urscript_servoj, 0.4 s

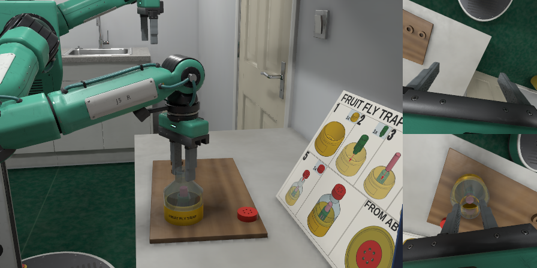R joints -41 68 50 113 77 -102 -14, 352 -609 117, 0 0 -100, -34 94 0, 35. L joints 111 8 -81 102 -67 96 -83, 416 -81 349, 0 0 -100, 0 100 0, 110. Torso joints 652. Camera 108 -1362 461, 34 89 -31, 94 -35 0
servoj([-0.7233, 1.1817, 0.8789, 1.9782, 1.3456, -1.7863, -0.2471]) # right
rq_move(174) # right
servoj([1.9391, 0.1380, -1.4185, 1.7799, -1.1683, 1.6841, -1.4486]) # left
rq_move(0) # left
set_torso([0.652])

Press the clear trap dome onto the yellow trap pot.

servoj([-0.7370, 1.1836, 0.9036, 1.9842, 1.3601, -1.7987, -0.2442]) # right
rq_move(199) # right
servoj([1.9404, 0.1412, -1.4166, 1.7845, -1.1670, 1.6842, -1.4464]) # left
